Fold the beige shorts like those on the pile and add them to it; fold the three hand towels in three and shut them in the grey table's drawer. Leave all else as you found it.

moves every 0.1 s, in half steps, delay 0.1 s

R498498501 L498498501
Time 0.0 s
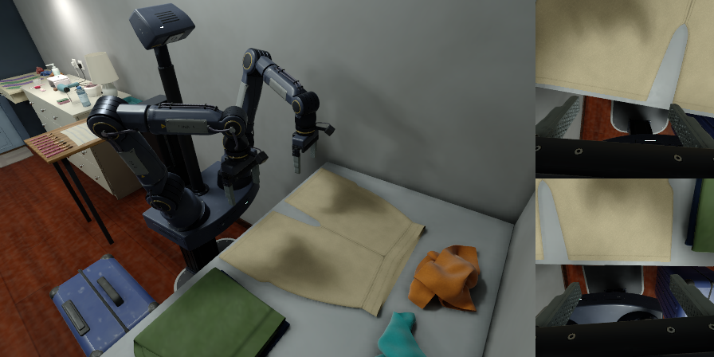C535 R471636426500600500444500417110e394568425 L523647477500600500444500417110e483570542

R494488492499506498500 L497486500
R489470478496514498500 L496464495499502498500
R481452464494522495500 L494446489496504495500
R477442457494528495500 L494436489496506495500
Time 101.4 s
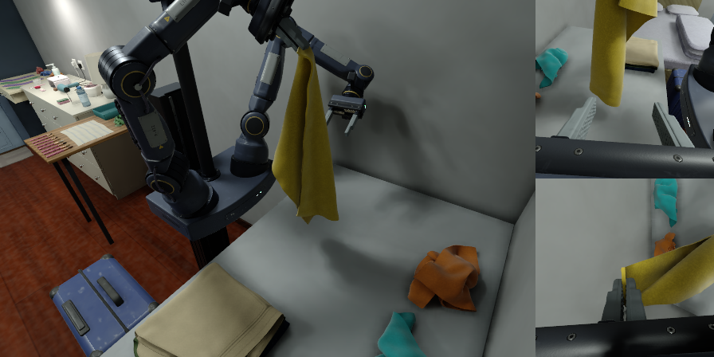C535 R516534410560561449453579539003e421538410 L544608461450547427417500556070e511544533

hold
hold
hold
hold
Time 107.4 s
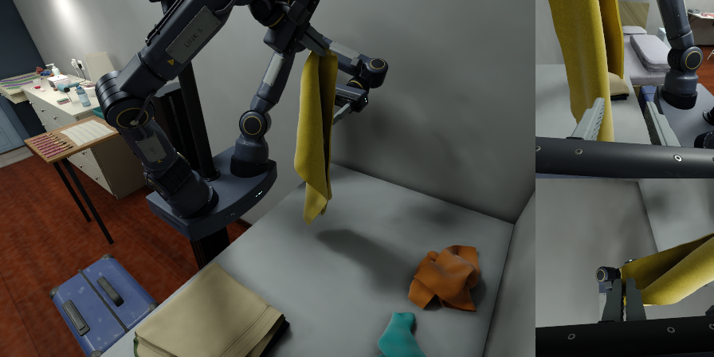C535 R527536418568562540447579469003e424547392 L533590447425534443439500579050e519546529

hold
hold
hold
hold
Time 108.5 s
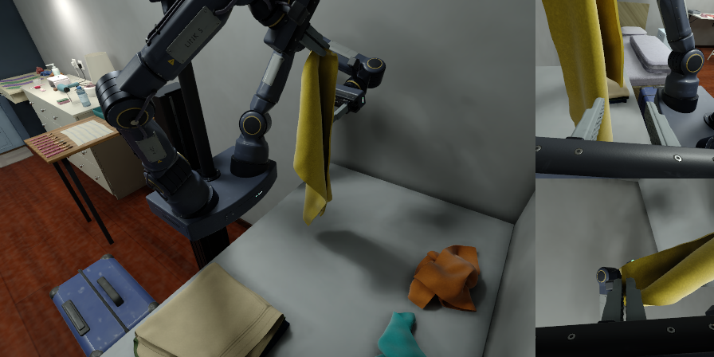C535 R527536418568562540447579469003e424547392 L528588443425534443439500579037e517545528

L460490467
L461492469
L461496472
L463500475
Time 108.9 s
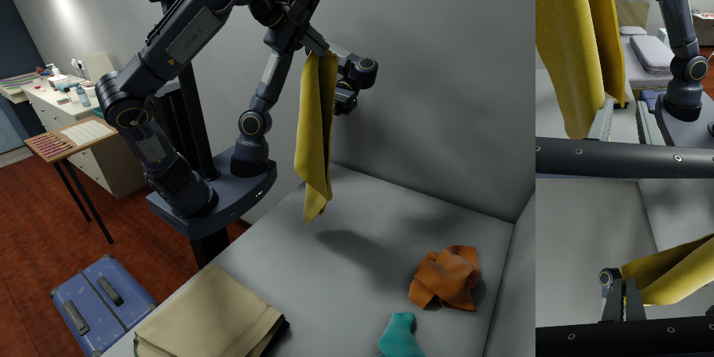C535 R527536418568562540447579469003e424547392 L521587437425534443439499579028e516545528

L467506477
L472508479
L475510484
L478512487
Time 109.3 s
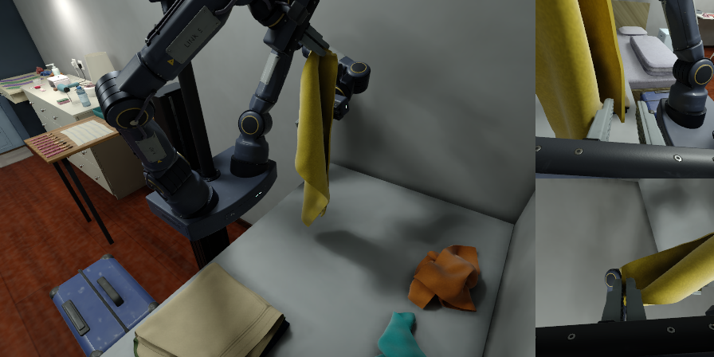C535 R527536418568562540447579469003e424547392 L515588432425534443439499579028e515544527

L482514489
L484514492
L490508497
L496502501
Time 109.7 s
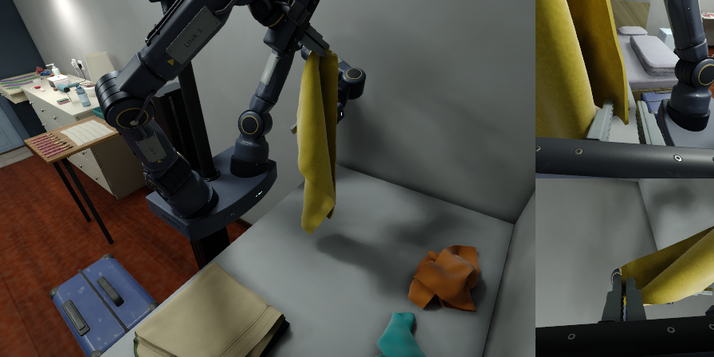C535 R527536418568562540447579469003e424547392 L512591430425534443439500579028e516544526

hold
hold
hold
hold
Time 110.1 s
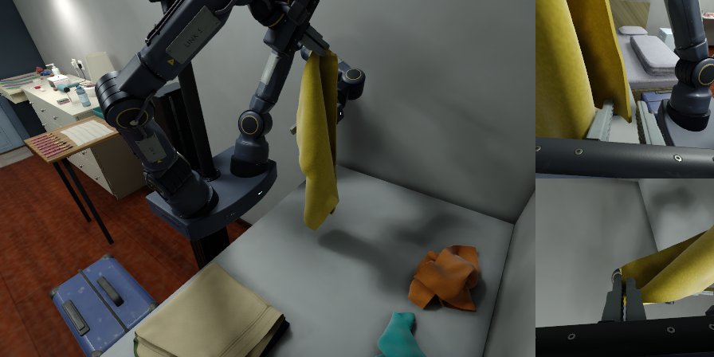C535 R527536418568562540447579469003e424547392 L512591430426534443439500579028e516544526

hold
hold
hold
hold
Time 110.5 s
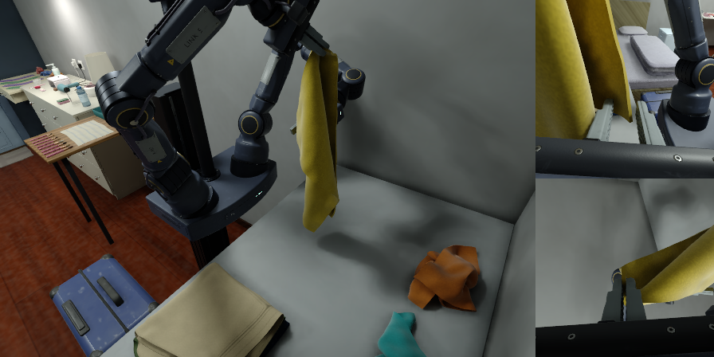C535 R527536418568562540447579469003e424547392 L512591430426534443439500579028e516544526

hold
hold
hold
hold
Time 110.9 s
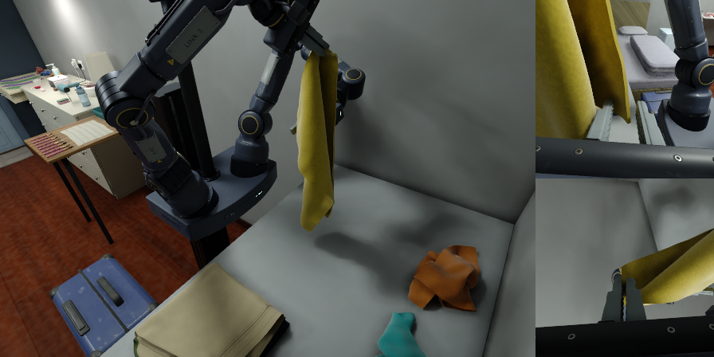C535 R527536418568562540447579469003e424547392 L512591430426534443439500579028e516544526

hold
hold
hold
hold
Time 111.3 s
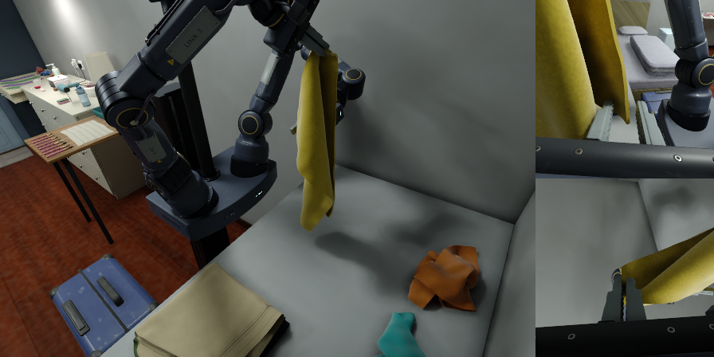C535 R527536418568562540447579469003e424547392 L512591430426534443439500579028e516544526

hold
hold
hold
hold
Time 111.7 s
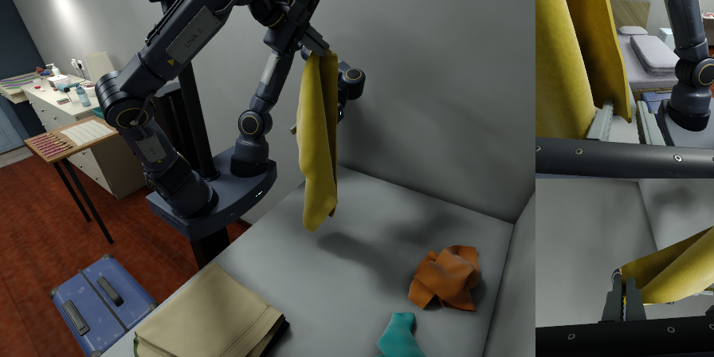C535 R527536418568562540447579469003e424547392 L512591430426534443439500579028e516544526

hold
hold
hold
hold
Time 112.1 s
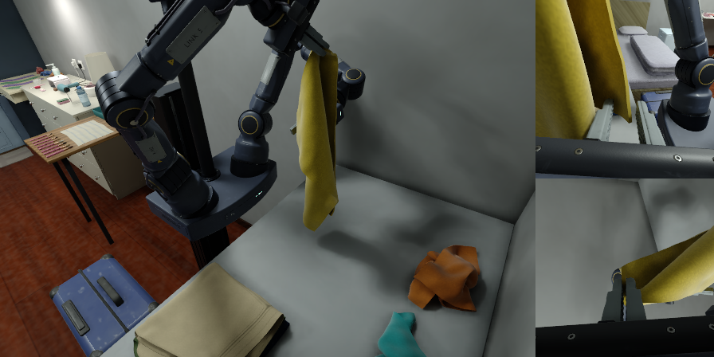C535 R527536418568562540447579469003e424547392 L512591430426534443439500579028e516544526

hold
hold
hold
hold
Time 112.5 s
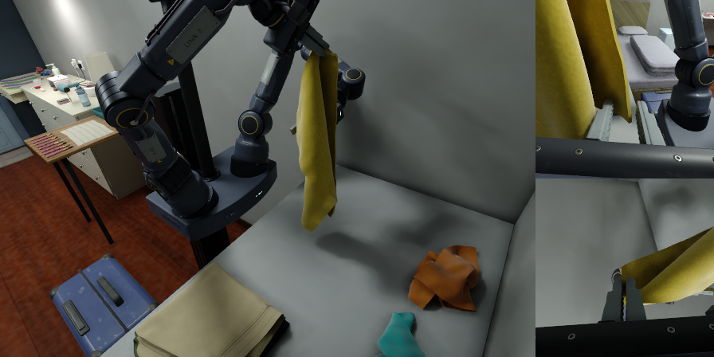C535 R527536418568562540447579469003e424547392 L512591430426534443439500579028e516544526

hold
hold
hold
hold
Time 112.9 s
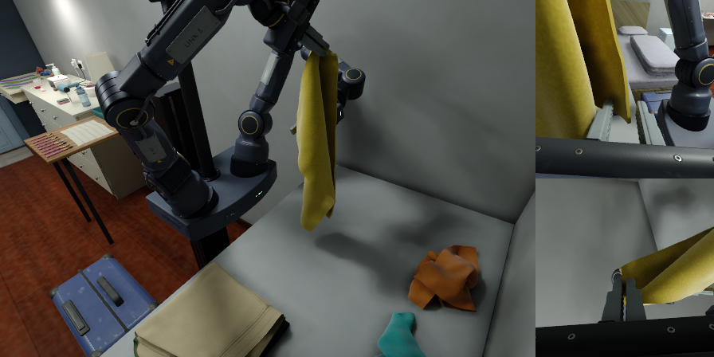C535 R527536418568562540447579469003e424547392 L512591430426534443439500579028e516544526

hold
hold
hold
hold
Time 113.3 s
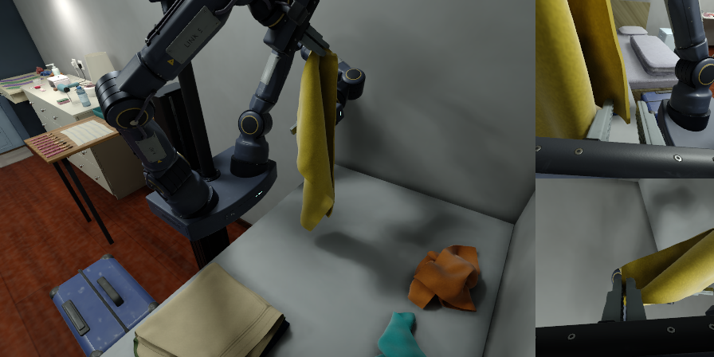C535 R527536418568562540447579469003e424547392 L512591430426534443439500579028e516544526

hold
hold
L496500501499490498500
L496500501499480498500
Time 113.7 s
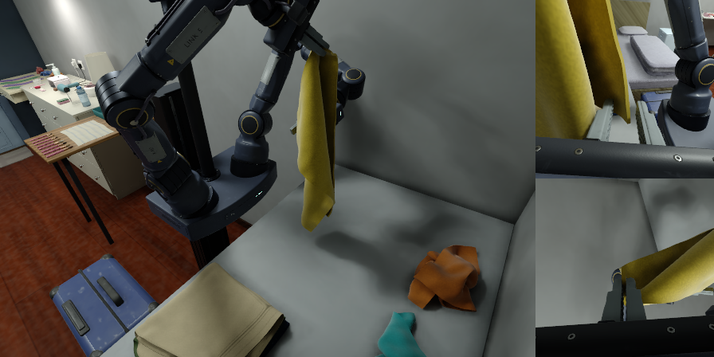C535 R527536418568562540447579469003e424547392 L512591430426534442438500579028e516544526

L496498501500476500500
L497498500500476500500
L499498498500476500500
L499500498500476500500
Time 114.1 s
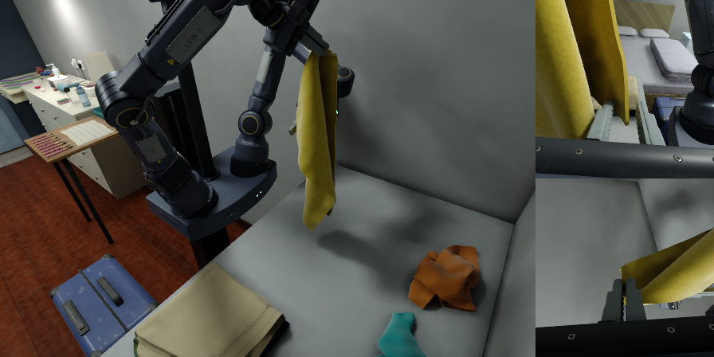C535 R527536418568562540447579469003e424547392 L511591430437534430426500567028e508542530

L498500497500476500500
L499500496500478500494
L499500496
L496502495500496500490
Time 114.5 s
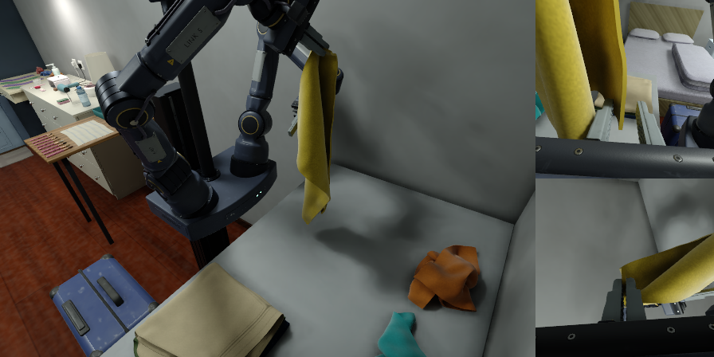C535 R527536418568562540447579469003e424547392 L512592429449534421416500554024e500540533

L494504492
L493504490
L492502493
hold
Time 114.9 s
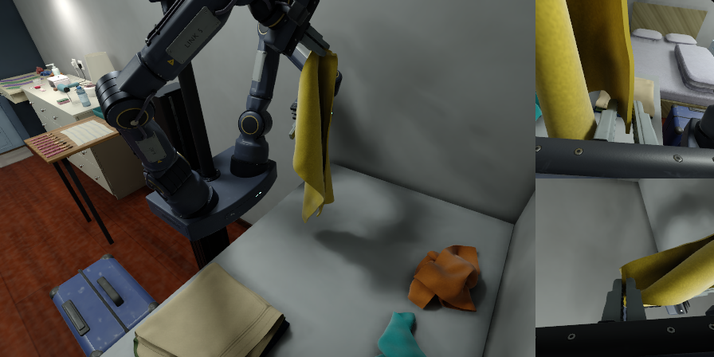C535 R527536418568562540447579469003e424547392 L511593427450534421416500554018e501540533

hold
L498500501499500498482
hold
hold
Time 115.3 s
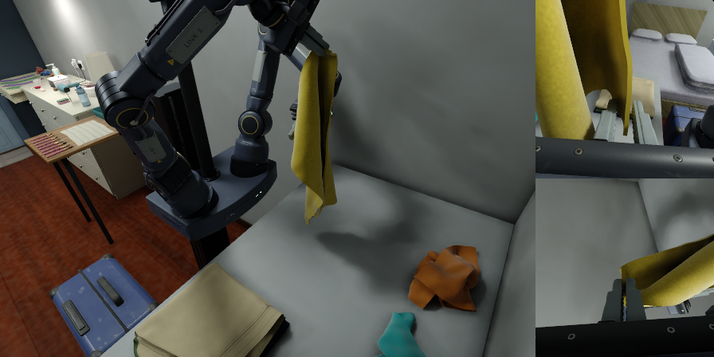C535 R527536418568562540447579469003e424547392 L511593426450534421416500554015e501540533

L497498502
hold
hold
hold
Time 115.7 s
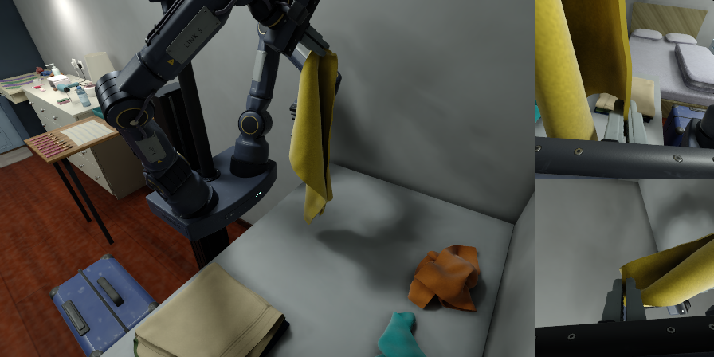C535 R527536418568562540447579469003e424547392 L511593427450534421416500554003e501540533

hold
hold
hold
hold
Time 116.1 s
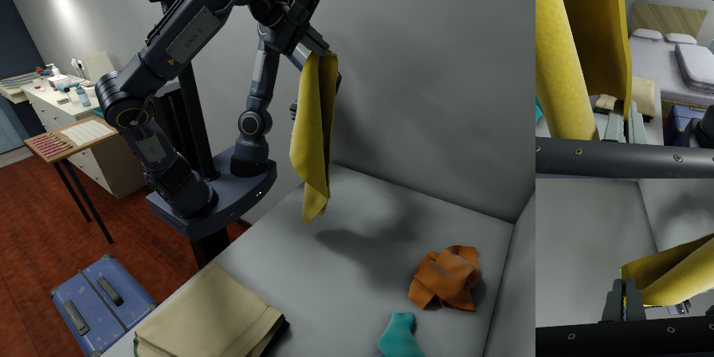C535 R527536418568562540447579469003e424547392 L511593427450534421416500554003e501540533

hold
hold
hold
hold
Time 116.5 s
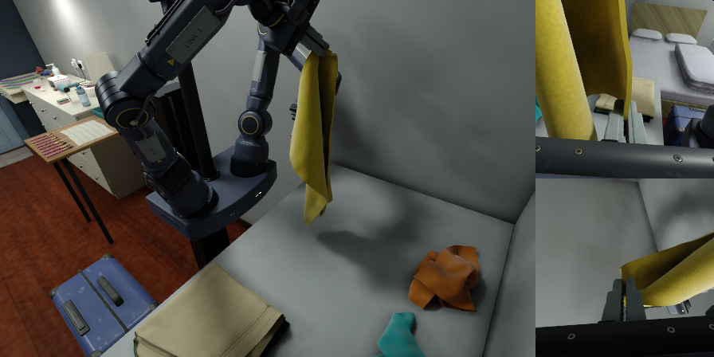C535 R527536418568562540447579469003e424547392 L511593427450534421416500554003e501540533

hold
hold
hold
hold
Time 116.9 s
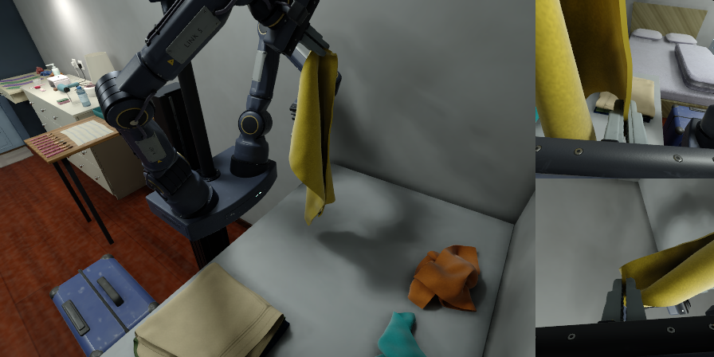C535 R527536418568562540447579469003e424547392 L511593427450534421416500554003e501540533

hold
hold
hold
hold
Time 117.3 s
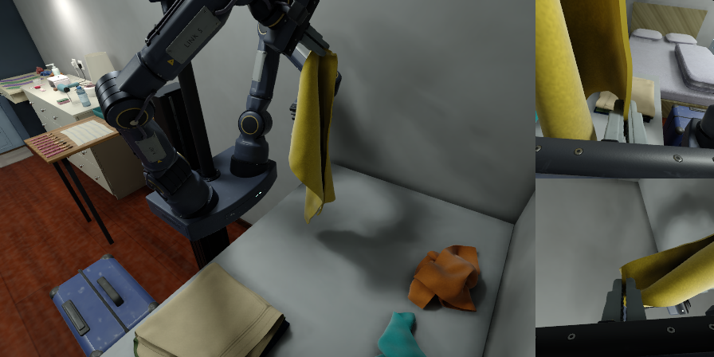C535 R527536418568562540447579469003e424547392 L511593427450534421416500554003e501540533

hold
hold
hold
hold
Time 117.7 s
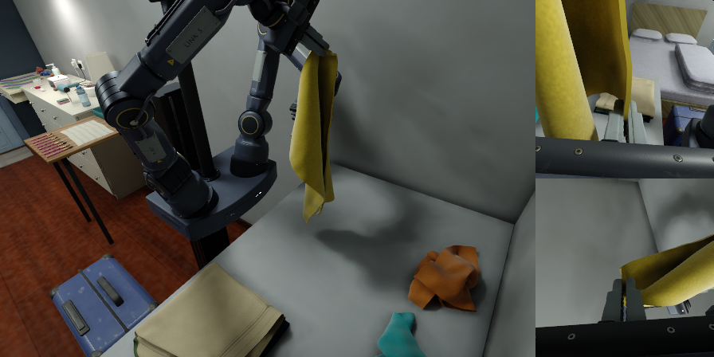C535 R527536418568562540447579469003e424547392 L511593427450534421416500554003e501540533

hold
hold
hold
hold
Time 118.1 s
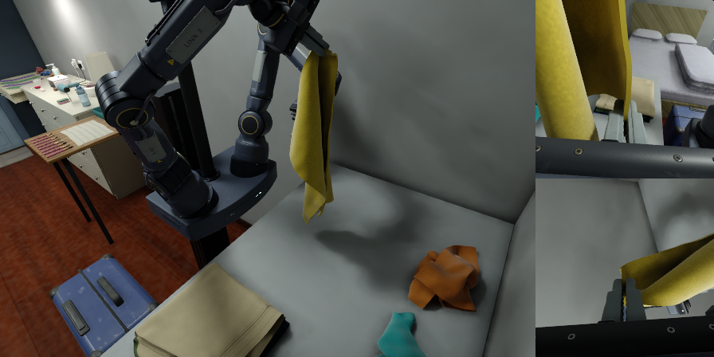C535 R527536418568562540447579469003e424547392 L511593427450534421416500554003e501540533

hold
hold
hold
hold
